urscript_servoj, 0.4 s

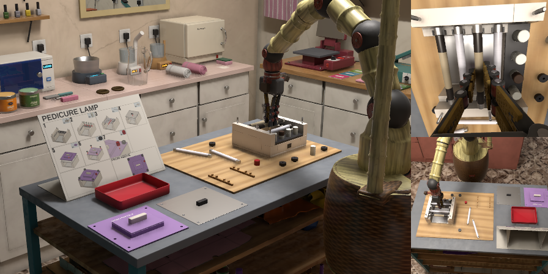R joints 24 28 27 73 0 50 -107, 644 -275 118, 1 0 -100, -99 14 -1, 14. Torso joints 264. Base. Camera -692 1731 844, 61 -73 -31, -77 -64 0
servoj([0.4239, 0.4897, 0.4759, 1.2800, 0.0041, 0.8772, -1.8615])
rq_move(227)
set_torso([0.264])
set_base([0.000, 0.000, 0.0000])

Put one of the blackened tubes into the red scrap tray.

servoj([0.3932, 0.4153, 0.4346, 1.2951, 0.0028, 0.9813, -1.8297])
rq_move(255)
